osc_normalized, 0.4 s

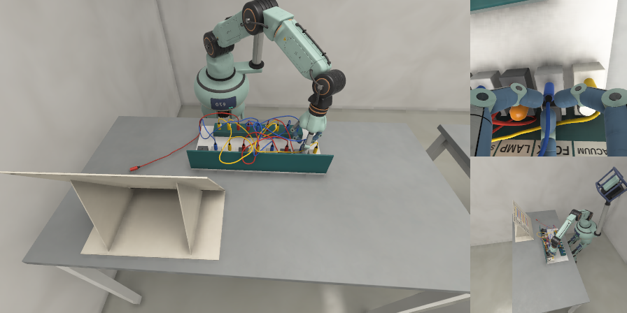R 557 275 79, 4 -12 -99, 74 67 -5, 15, tips 0 -16 132, 13 8 132, -14 7 133. Base. Camera 1130 -36 688, -67 6 -74, 11 99 -2

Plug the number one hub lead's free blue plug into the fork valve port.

[0.009, -0.014, -0.045, 0.000, 0.000, 0.000, 0.98, 0.000, 0.040, 0.000, -0.035, -0.025, 0.001, 0.045, -0.024, 0.002, 0.000, 0.000, 0.000]
